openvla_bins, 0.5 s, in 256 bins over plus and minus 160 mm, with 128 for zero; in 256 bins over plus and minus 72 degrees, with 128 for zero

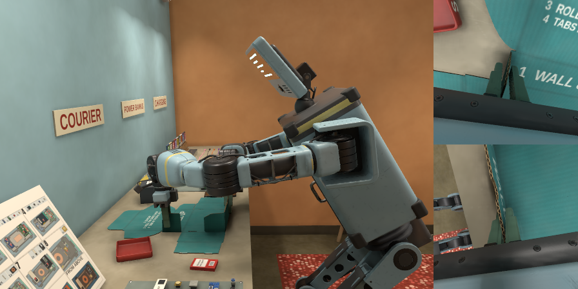R 44 250 1347, -2 95 -32, -99 2 12, 3. L -169 270 1223, 10 98 15, 10 -16 98, 13. Base. Camera 494, -4 -99 -16

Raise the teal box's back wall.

128 128 128 128 128 128 0 128 128 127 128 128 128 13 128 128 128
